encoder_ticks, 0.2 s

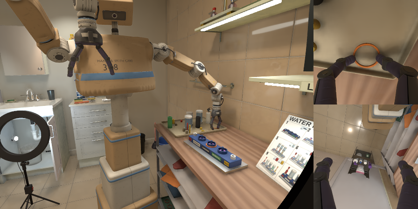R joints 134 28 -95 120 -84 41 93, 293 -188 1272, 0 0 -100, 0 100 0, 126, tips 0 -74 146, 0 74 147. L joints 20 71 -77 41 -35 23 -20, 137 699 822, 0 1 -100, -1 100 1, 39, tips 0 28 145, 0 -28 146. Torso joints 660. Base. Camera 956 -311 1286, -84 50 -22, 52 86 -2
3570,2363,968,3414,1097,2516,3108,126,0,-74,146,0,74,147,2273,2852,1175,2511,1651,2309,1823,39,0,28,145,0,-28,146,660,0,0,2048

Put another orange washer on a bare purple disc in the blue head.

3570,2361,968,3413,1097,2516,3108,126,0,-74,146,0,74,147,2274,2848,1173,2504,1652,2311,1822,24,0,21,144,0,-17,144,660,0,0,2048
